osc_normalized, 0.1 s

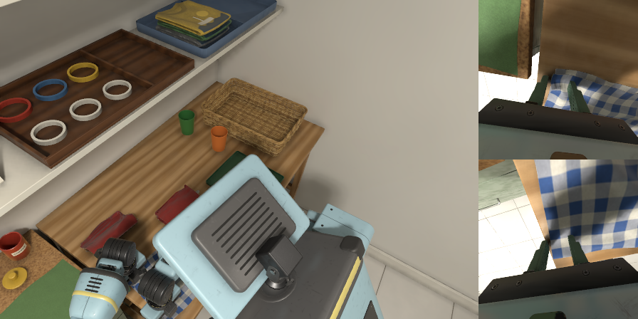R 392 137 817, -1 0 -100, -1 -100 0, 38. L 540 125 815, 0 0 -100, 0 -100 0, 39. Base. Camera 92 311 1867, 33 -58 -74, -83 -56 7

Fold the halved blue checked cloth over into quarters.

[0.000, 0.000, -0.009, 0.000, 0.000, 0.000, 0.31, 0.000, 0.000, -0.009, 0.000, 0.000, 0.000, 0.29, 0.000, 0.000, 0.000]
